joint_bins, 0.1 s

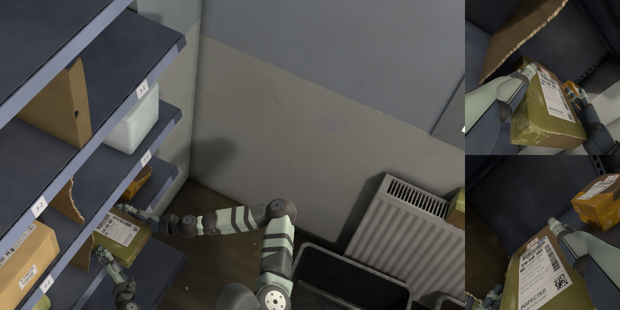R joints 106 77 48 110 -18 9 0, 579 -275 78, 51 85 -8, 84 -52 -15, 25, tips 47 87 62, 23 120 81, 3 130 84, -15 123 80. L joints 103 0 51 94 -21 42 27, 525 -216 78, 9 -100 -3, -98 -10 17, 26, tips 47 -87 62, 23 -121 81, 2 -132 80, -16 -123 80. Torso joints 503. Camera 2 473 1715, 20 -57 -80, -88 -46 10

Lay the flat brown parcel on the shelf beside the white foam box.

128 128 128 128 128 128 128 68 128 128 128 128 128 128 128 127 129 128 128 128 128 128 128 128 128 128 128 36 128 128 128 128 128 128 128 129 129 128 128 128 128
